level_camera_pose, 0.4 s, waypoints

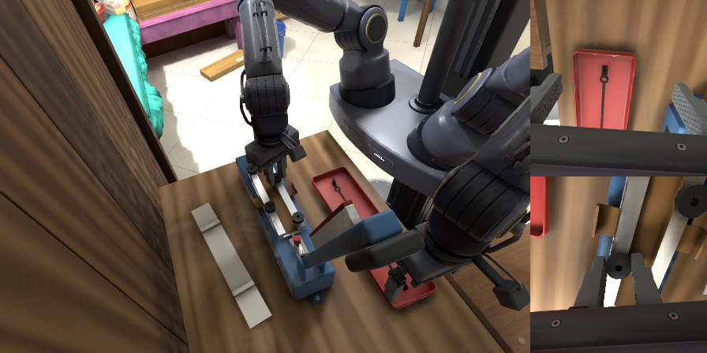R -31 563 475, 0 100 0, -78 0 -63, 24. L 207 534 207, 0 100 0, -94 0 -35, 110. Base. Camera 666, -8 76 64, 99 10 0
R492641369500600500422500437024 L552633302500600500406500465110 B500500500

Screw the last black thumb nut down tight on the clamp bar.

R492641369500600500403500523012
